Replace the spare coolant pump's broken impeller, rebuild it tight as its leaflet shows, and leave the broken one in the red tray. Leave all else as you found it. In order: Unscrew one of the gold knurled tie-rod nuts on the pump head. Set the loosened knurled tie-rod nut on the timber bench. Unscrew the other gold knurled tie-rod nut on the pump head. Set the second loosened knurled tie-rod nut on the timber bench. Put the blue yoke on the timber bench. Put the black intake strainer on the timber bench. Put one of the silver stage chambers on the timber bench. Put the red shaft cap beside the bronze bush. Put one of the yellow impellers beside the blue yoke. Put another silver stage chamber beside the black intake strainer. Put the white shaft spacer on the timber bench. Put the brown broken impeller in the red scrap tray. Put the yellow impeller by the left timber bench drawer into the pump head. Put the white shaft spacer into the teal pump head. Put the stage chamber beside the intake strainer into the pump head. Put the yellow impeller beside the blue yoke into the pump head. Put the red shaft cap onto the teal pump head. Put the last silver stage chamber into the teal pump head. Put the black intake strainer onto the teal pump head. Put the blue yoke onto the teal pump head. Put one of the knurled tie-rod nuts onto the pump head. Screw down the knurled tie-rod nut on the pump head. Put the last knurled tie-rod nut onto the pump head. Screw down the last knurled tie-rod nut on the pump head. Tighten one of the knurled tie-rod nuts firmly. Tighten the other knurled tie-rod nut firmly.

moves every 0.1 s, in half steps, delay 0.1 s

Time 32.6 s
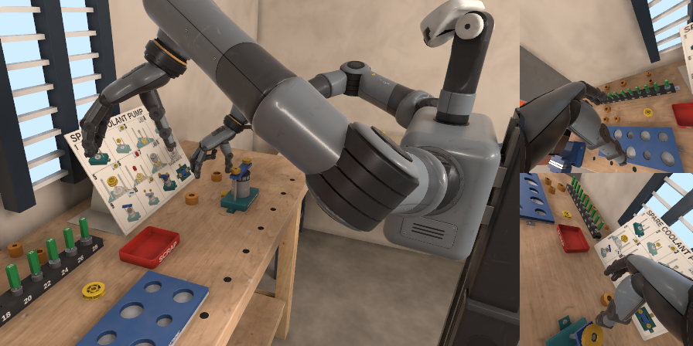C524 R472613505500600500405500469074t511507624i528598625m506597625r487540566e576549551 L451554396501600500598499521096t517513622i529394623m506393625r482393621e529539339

R529502534t505489499 L503496506
R511502547t501488499
R487502545t497489499e502498501 L498500508
R469500533t495494499e484500491
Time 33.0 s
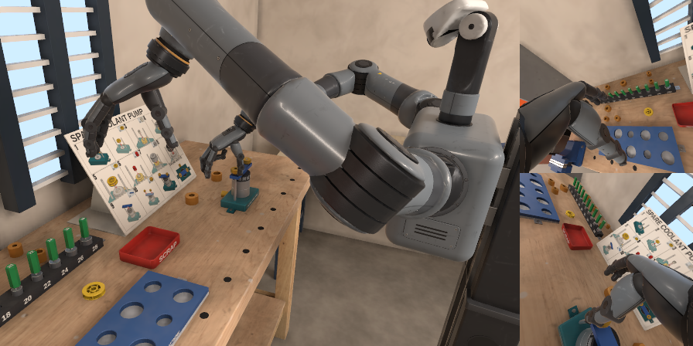C524 R479613508500600500405500470083t526498624i528598625m506597625r487540566e582548554 L452553396501600500598499521096t517513622i529394623m506393625r482393621e529539339

R458498507t494501500e475500484
R458500485t493506501
R471498466t495511503 L497502496
R488498450t500512503 L499500493
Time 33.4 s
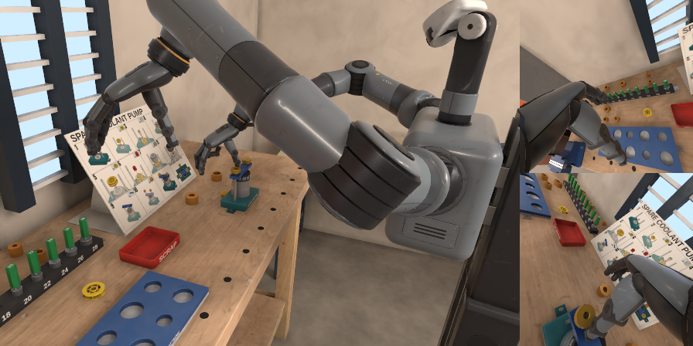C524 R473614513500600500405500470095t515485621i528598625m506597625r487540566e578548551 L452553397501600500598499520096t517513622i529394623m506393625r482393621e528539339

R510498451t506512503
R531498460t511508502 L504500493
R544502478t517503502 L506498494
R546504504t513493501
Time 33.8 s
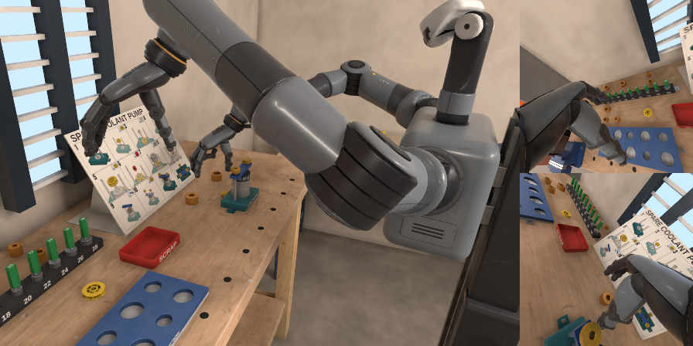C524 R472613505500600500405500468073t507507624i528598625m506597625r487540566e577548550 L451553397501600500598499521096t517513622i529394623m506393625r482393621e529539339

R530500532t507489499 L505496503
R512500545t502490499 L502498510
R505500550t498490498 L497500510
R502500547t496493499 L495502504500500500500
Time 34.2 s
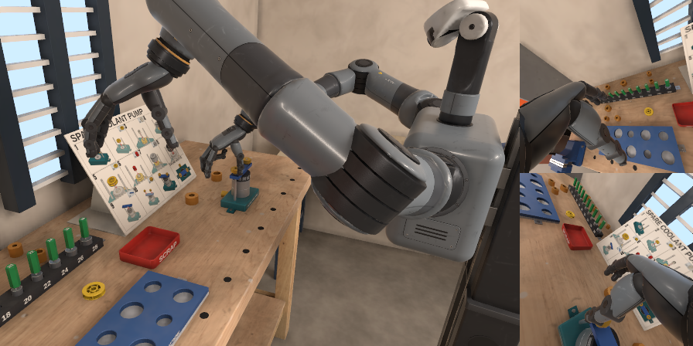C524 R479613508500600500405500470081t527499624i528598625m506597625r487540566e582548554 L452553396501600500598499521096t517513622i529394623m506393625r482393621e529539339

R500498525t495497500
Rt494501500 L502500496
Rt495503500
hold
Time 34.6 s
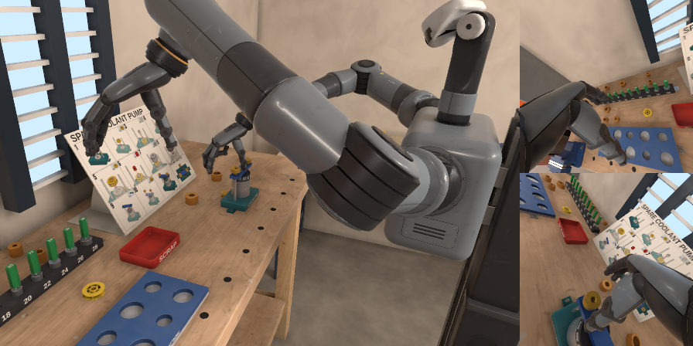C524 R479613515500600500405500470088t520492623i528598625m506597625r487540566e585548555 L451553397501600500598499521096t517513622i529394623m506393625r482393621e529539339

R498500499
Rt499501500
R496500500 L500500500
R482502495e481498490
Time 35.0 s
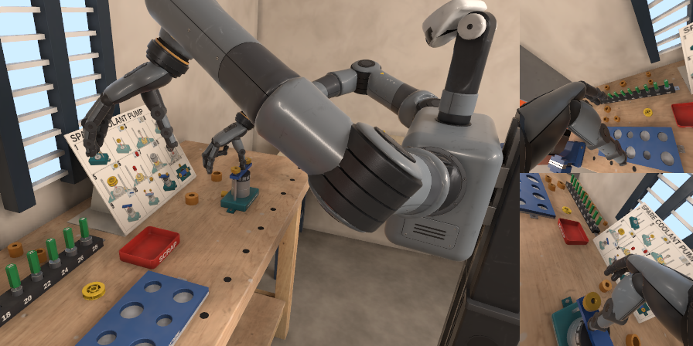C524 R479613514500600500405500470085t517495623i528598625m506597625r487540566e585548555 L452553396501600500598499521096t517513622i529394623m506393625r482393621e529539339

R465502488e467500482
R459502483e459506478
R463502476e466506479
R476500464t503504502e474498481
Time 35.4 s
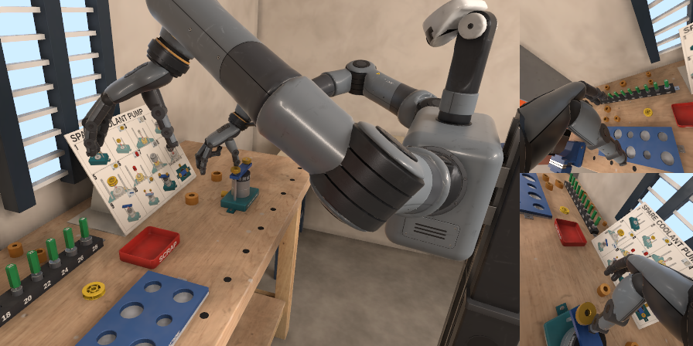C524 R473614513500600500405500470089t514492622i528598625m506597625r487540566e579548552 L452553396501600500598499521096t517513622i529394623m506393625r482393621e529539339

R494500456t505505502e484494487
R515498458t507504502e500498500
R535500469t509500501e515498510
R541498495t504497500e527494517
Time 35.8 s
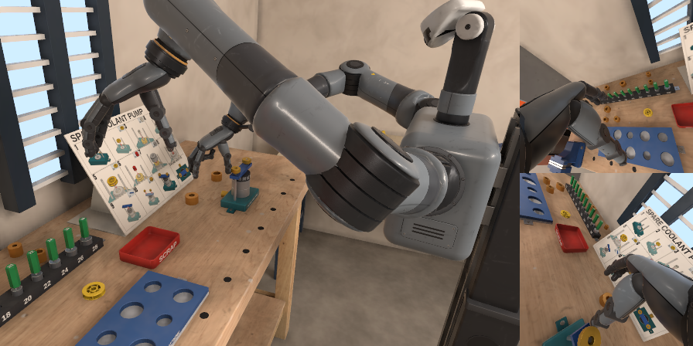C524 R470614507500600500405500469081t514499624i528598625m506597625r487540566e575548550 L451553397501600500598499521096t517513622i529394623m506393625r482393621e529539339

R538500518t501497499e533490518 L503498506
R522502535t498497499e528494515
R504502539t496498499
R483500536t494500499
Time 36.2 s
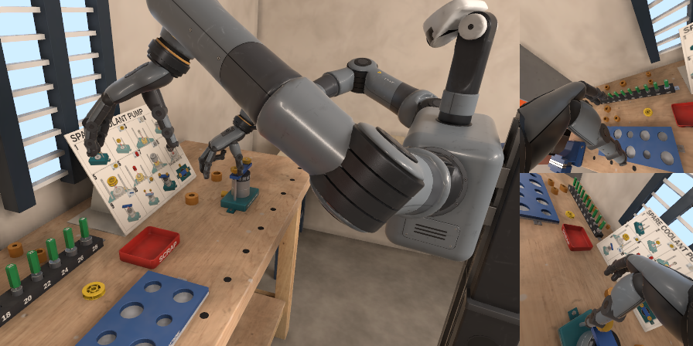C524 R478613507500600500405500470085t523496624i528598625m506597625r487540566e581547553 L452553396501600500598499521096t517513622i529394623m506393625r482393621e529539339

R466500525t494504500
R459500505t496507501
R461500484t499507501 L496502498
R476500464t501506501 L498500495
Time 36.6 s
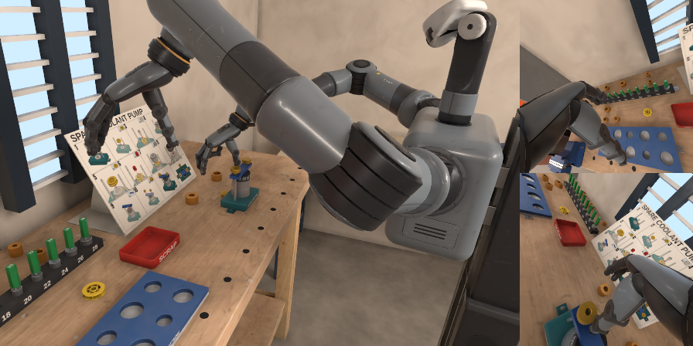C524 R473613513500600500405500470088t514493622i528598625m506597625r487540566e579548552 L452553397501600500598499520096t517513622i529394623m506393625r482393621e529539339

R494498456t503503501
R515498463
R533498477t504498501 L504498500
R538500500t502496500 L503498504
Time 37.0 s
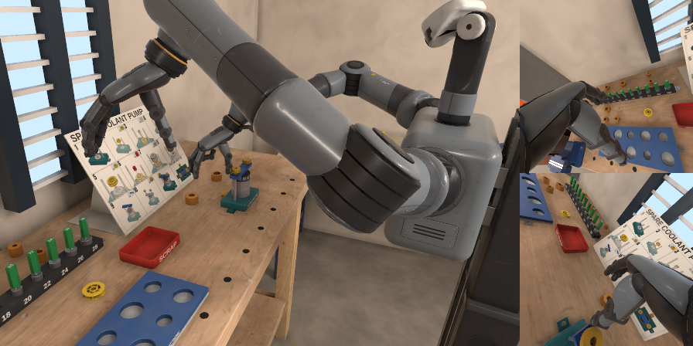C524 R470614506500600500405500470080t515500624i528598625m506597625r487540566e575548550 L451553396501600500598499521096t517513622i529394623m506393625r482393621e529539339

R536502517t500494499e532490517
R523502533t498494499
R509500543t496495499
R500498546t495499499
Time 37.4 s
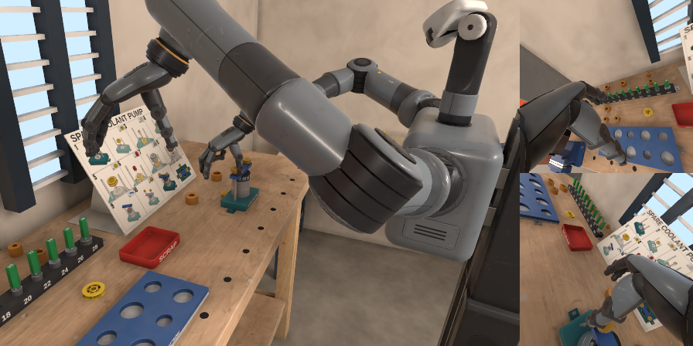C524 R478613506500600500405500470086t521495624i528598625m506597625r487540566e581547553 L452553396501600500598499521096t517513622i529394623m506393625r482393621e529539339

R500498538t495502500
R500498521t498502500
R502498505t500502501
L502500496
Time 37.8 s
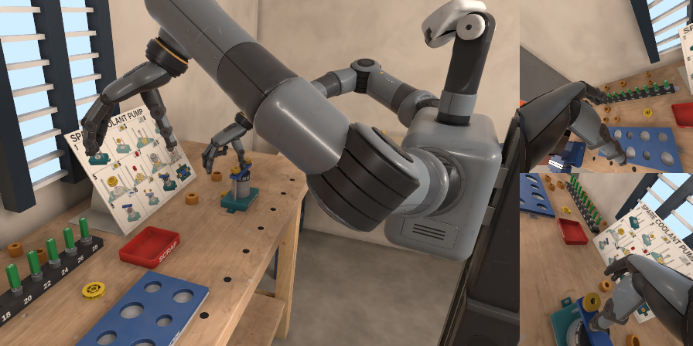C524 R479613514500600500405500470087t516494623i528598625m506597625r487540566e584547555 L451553397501600500598499520096t517513622i529394623m506393625r482393621e529539339

R501500498t501501500
hold
hold
hold
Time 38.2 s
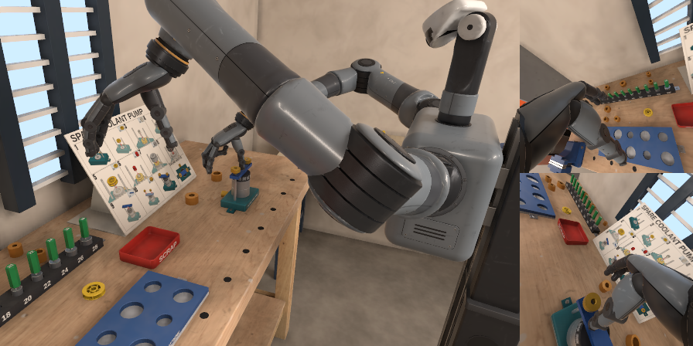C524 R479613514500600500405500470085t516496624i528598625m506597625r487540566e584547555 L452553396501600500598499521096t517513622i529394623m506393625r482393621e529539339

hold
R533498493t500506500i500495500m500495500 L502498501
R559496486t500512500i499489500m500489500
R546496491t500512500i499489500m500488500
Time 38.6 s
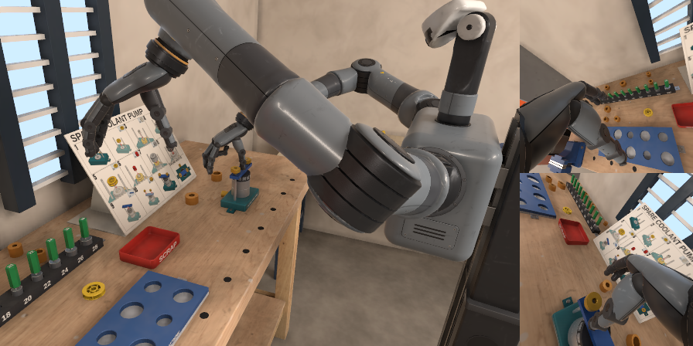C524 R481613513500600500405500470082t517498624i528596625m506596625r487540566e586547556 L451553396501600500598499521096t517513622i529394623m506393625r482393621e529539339

R518498496t500512500i499489500m500488500
Rt500511500i499489500m500488500
Rt500511500i499489500m500488500
Rt500510500i499488500m500487500 L498502499
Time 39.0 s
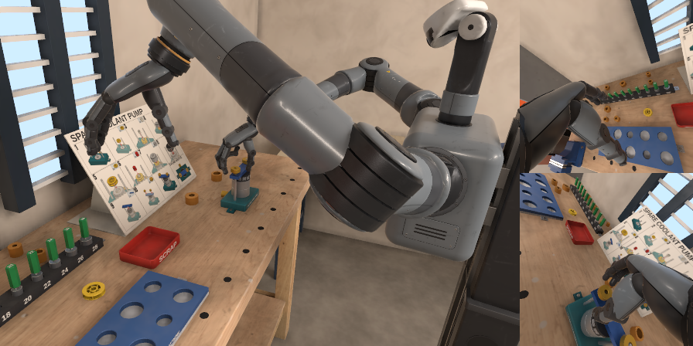C524 R488612512500600500405500470051t517513624i527581625m506580625r487540566e591546557 L452553397501600500598499521096t517513622i529394623m506393625r482393621e529539339

Rt500509500i499487500m500487500
Rt500509500i499488500m500492500
Rt500510500i499493500m500494500
Rt500500499i500498499m500497499
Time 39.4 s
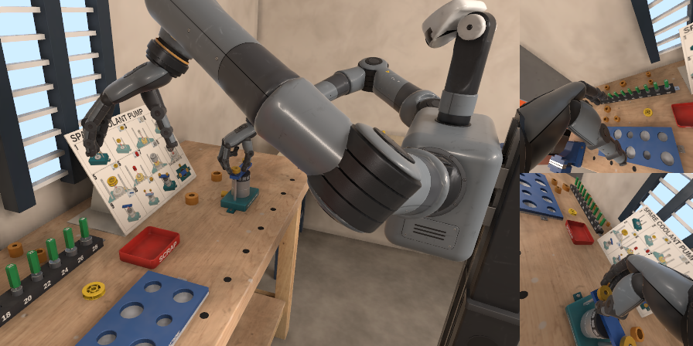C524 R487612512500600500405500470025t517525624i525567625m506566626r487540566e591546557 L452553396501600500598499521096t517513622i529394623m506393625r482393621e529539339

Rt501505498i500495498m500494497r500500498
Rt502513496i499491497m500491496r500500497
R502496501t502515496r500500497
R504480502t501516495i499491497m500491496r500500497e504486497
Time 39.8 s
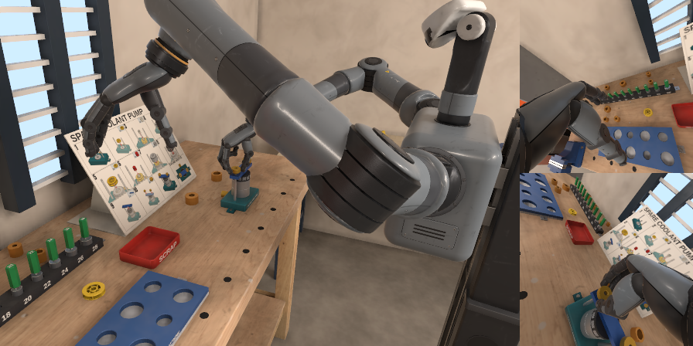C524 R487613512500600500405500470022t517526623i525565625m506564625r487540565e591546557 L451553396501600500598499521096t517513622i529394623m506393625r482393621e529539339

R508462498r500500497e510478498
R534452484t501513497m500492497r500500497e529476504
R564458469t501511497i499493498m500494497r500500497e548476508
R580490461m500494498
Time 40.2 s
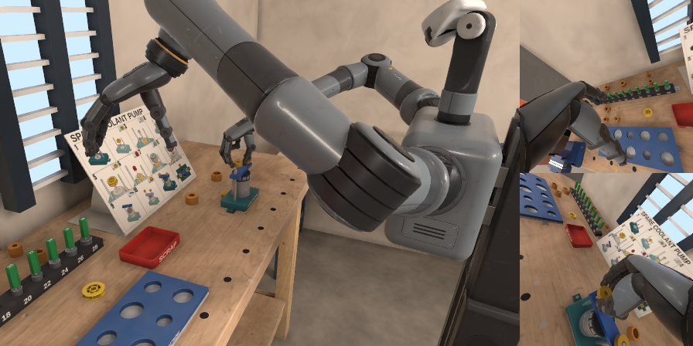C524 R488607512500600500405500470021t517527623i525565624m506564624r487540561e594543557 L451553396501600500598499521096t517513622i529394623m506393625r482393621e529539339

R581528459t501513497r500501497
R562570470t501515496i499492498m500493497
R538596480t502516496m500492497
R520608488t502518496i499490498m500490497r500501499 L497502501
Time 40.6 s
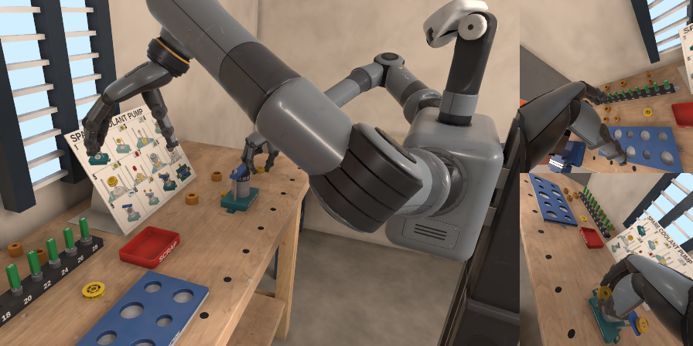C524 R506611503500600500405500470021t517526623i525565624m506564624r487541557e603544560 L452553396501600500598499521096t517513622i529394623m506393625r482393621e529539339

R511608492t502518495e482554508
R506598497e483552507
R505582498e485548503
R504558500
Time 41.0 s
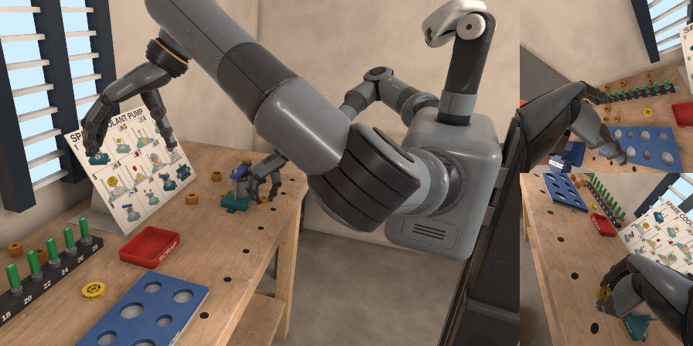C524 R509631501500600500405500470021t517526623i525565625m506564625r487542557e599555562 L452553396501600500598499521096t517513622i529394623m506393625r482393621e529539339

R502536501
R499516502
hold
hold
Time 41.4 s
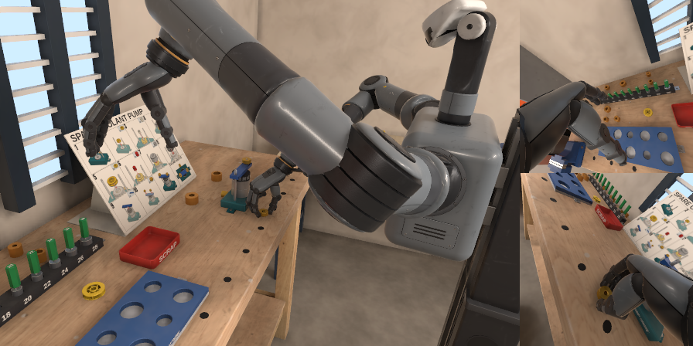C524 R509642501500600500405500470021t517526623i525564625m506563625r487542557e598561562 L452553396501600500598499521096t517513622i529394623m506393625r482393621e529539339

Rt501509498i500495498m500495498
R500500500t500499500i500499500m500499500
R500498500i500501500m500501500
R500492500t500499500i500502500m500502500
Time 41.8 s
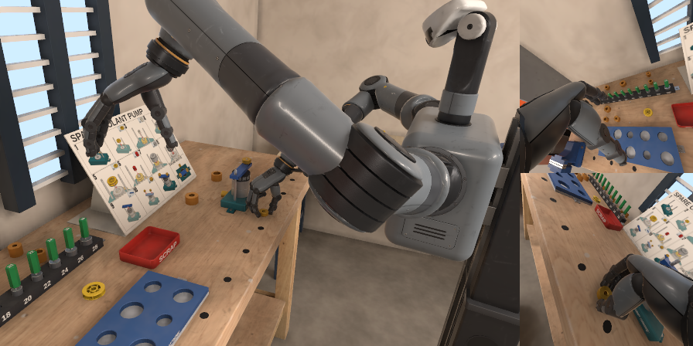C524 R509642501500600500405500470022t517525623i525565625m506564625r487542557e598561562 L452553396501600500598499521096t517513622i529394623m506393625r482393621e529539339

R500470500t500499500i500502500m500502500
R500440500t500498500i500503500m500503500
R498414504t500492500i501509500m500510500r500499504
R496398507t500487500i501514499m500515499r500499505
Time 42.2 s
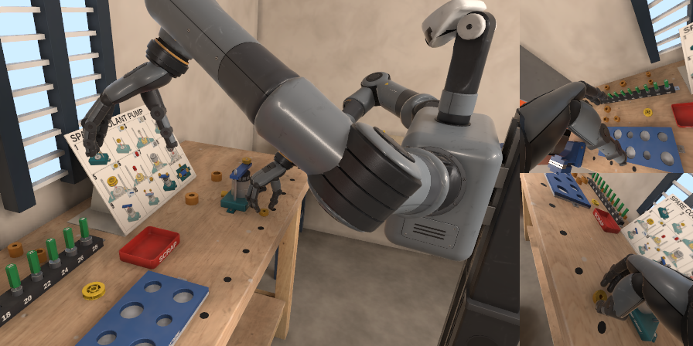C524 R509636501500600500405500470027t517523623i525567625m506566625r487542557e599557562 L452553396501600500598499521096t517513622i529394623m506393625r482393621e529539339

R490392515t500484500i502516499m500517499r500499505
R485394524t500483500i502517500m500517500r500499505e522438489
R475402539t500482500i502517500m500517500r500499505
R464414554t500489500i501511500
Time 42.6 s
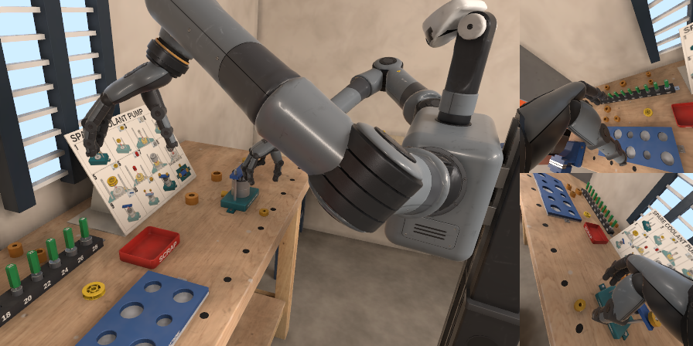C524 R507613505500600500405500470063t517506623i527586625m506586625r487541563e604544561 L452553396501600500598499521096t517513622i529394623m506393625r482393621e529539339

R455440571t500496500r500500502
R446466584
R442488591
R440504590e468510496
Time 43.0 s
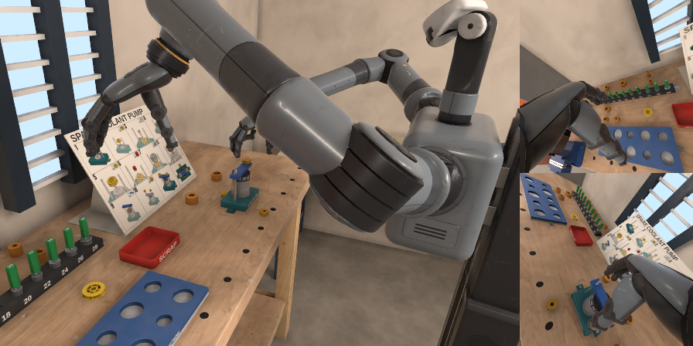C524 R498600519500600500405500470085t517496624i528597625m506597625r487540566e604540559 L452553396501600500598499521096t517513622i529394623m506393625r482393621e529539339

R450534576e465518497
R465560556e470526500
R482568529e483526502
R494558511e492518502
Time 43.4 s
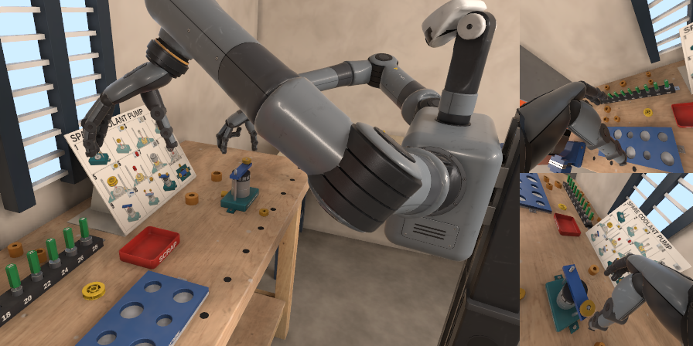C524 R487606536501600499405501470084t517496624i528597625m506597625r487540566e597544559 L452553396501600500598499521096t517513622i529394623m506393625r482393621e529539339

R502534501
hold
R501500498
hold
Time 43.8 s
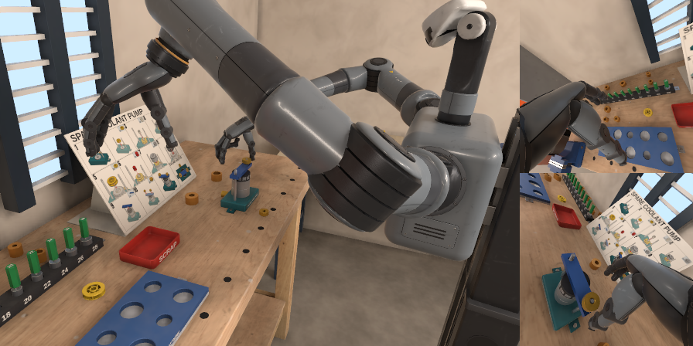C524 R487614537500600500405500470084t517496624i528597625m506597625r487540566e596547559 L452553396501600500598499521096t517513622i529394623m506393625r482393621e529539339

hold
hold
R485498494
R468498487
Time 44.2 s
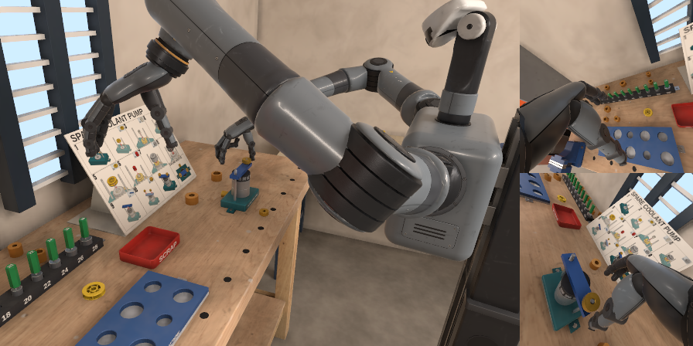C524 R486614537500600500405500470084t517496624i528597625m506597625r487540566e595547559 L452553396501600500598499521096t517513622i529394623m506393625r482393621e529539339

R460500481
R463500476
R475498462t503504501
R493498453t506505502 L500500496
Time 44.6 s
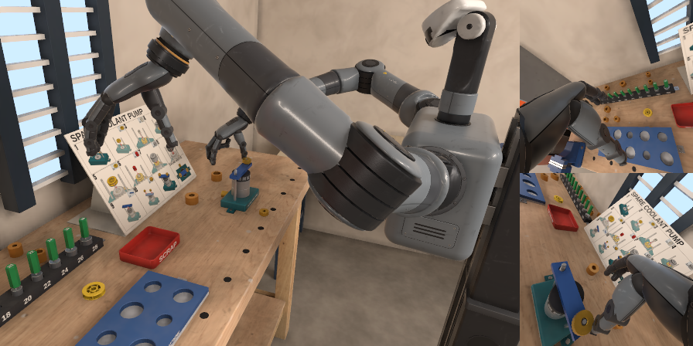C524 R479614534500600500405500470088t512493622i528597625m506597625r487540566e589548557 L452553397501600500598499520096t517513622i529394623m506393625r482393621e529539339

R515498456t508504502
R535500464t512501501
R543500491t508496500
R541500517t504495499e537488511 L504496505
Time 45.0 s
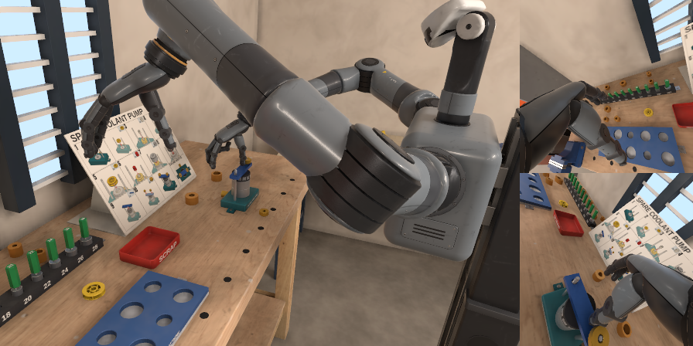C524 R480614526500600500405500469079t518502625i528597625m506597625r487540566e588547557 L451553396501600500598499521096t517513622i529394623m506393625r482393621e529539339

R524502536t498497499 L501498507
R504502539t495498499
R484500534500500500500t493498499
R467498528t492502500
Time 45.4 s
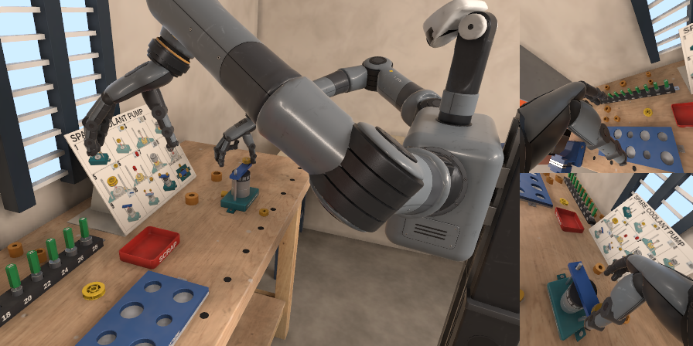C524 R486614531500600500405500470087t523494623i528597625m506597625r487540566e594546558 L452553396501600500598499521096t517513622i529394623m506393625r482393621e529539339

R460498508t492506501
R457500486t495509502
R469500465t499509502 L496504495
R489498453t503509502
